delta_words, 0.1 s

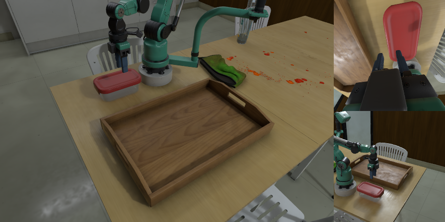R -137 381 652, 1 100 0, -59 0 81, 28. Camera 519, 3 66 75, 100 -4 0

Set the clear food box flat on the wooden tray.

R left 5 down 21 near 3 cw 2
